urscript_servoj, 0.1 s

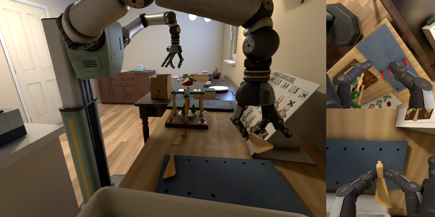R joints 107 45 -124 68 -73 19 114, 616 -437 146, 2 1 -100, 100 -3 2, 8, tips 0 -14 145, 23 89 140, 0 11 147, -23 89 140. L joints 144 57 -134 119 -80 24 -2, 445 340 283, 1 0 -100, 83 56 1, 30, tips 0 25 145, 23 -102 129, 0 -23 147, -23 -101 130. Torso joints 744. Base. Camera 389 -868 371, -4 95 -32, 100 3 -5
servoj([1.8612, 0.7926, -2.1571, 1.1869, -1.2713, 0.3265, 1.9903]) # right
rq_move(240) # right
set_thumb([0.000, -0.014, 0.145]) # right
set_index([0.023, 0.089, 0.140]) # right
set_middle([0.000, 0.011, 0.147]) # right
set_ring([-0.023, 0.089, 0.140]) # right
servoj([2.5174, 0.9976, -2.3408, 2.0850, -1.4032, 0.4271, -0.0366]) # left
rq_move(195) # left
set_thumb([0.000, 0.025, 0.145]) # left
set_index([0.023, -0.102, 0.129]) # left
set_middle([0.000, -0.023, 0.147]) # left
set_ring([-0.023, -0.101, 0.130]) # left
set_torso([0.744])
set_base([0.000, 0.000, 0.0000])

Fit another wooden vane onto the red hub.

servoj([1.9489, 0.8389, -2.1359, 1.3795, -1.3238, 0.2990, 1.8943]) # right
rq_move(255) # right
set_thumb([0.000, -0.009, 0.143]) # right
set_index([0.023, 0.085, 0.142]) # right
set_middle([0.000, 0.001, 0.143]) # right
set_ring([-0.023, 0.092, 0.138]) # right
servoj([2.5145, 0.9949, -2.3416, 2.0806, -1.4014, 0.4265, -0.0386]) # left
rq_move(194) # left
set_thumb([0.000, 0.024, 0.145]) # left
set_ring([-0.023, -0.103, 0.129]) # left
set_base([0.000, 0.000, 0.0001])
